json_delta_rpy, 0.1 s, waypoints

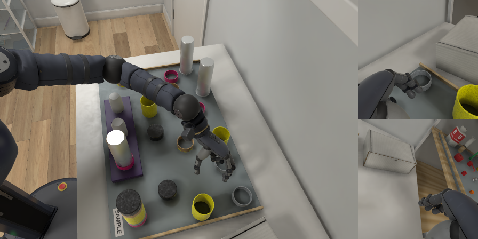R 465 -197 253, 0 0 -100, 100 0 0, 96, tips 15 -12 123, 21 106 124, 4 106 125, -13 107 122, -28 104 102. L 654 197 84, 1 -49 -87, -100 -3 1, 68, tips 15 -5 124, 24 -88 125, 6 -88 125, -10 -40 66, -21 -39 60. Base. Camera 604 -95 772, -11 56 -83, 98 22 2

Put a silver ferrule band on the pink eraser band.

{"right": {"position": {"x": -0.4, "y": 0.5, "z": 0.2}, "rotation": {"roll": 0.1, "pitch": 0.0, "yaw": 0.0}}, "left": {"position": {"x": 75.7, "y": -15.3, "z": -8.9}, "rotation": {"roll": 0.6, "pitch": -0.4, "yaw": 13.1}, "thumb": {"thumb_x": 0.1, "thumb_y": -0.6, "thumb_z": 0.0}, "index": {"index_x": 0.0, "index_y": -0.2, "index_z": 0.0}, "middle": {"middle_x": 0.0, "middle_y": -0.2, "middle_z": 0.0}, "ring": {"ring_x": -0.1, "ring_y": -0.3, "ring_z": -0.4}, "little": {"little_x": 0.1, "little_y": -0.7, "little_z": -0.3}}, "base": {"forward": -0.1, "left": 0.0, "turn_left": 0.0}}
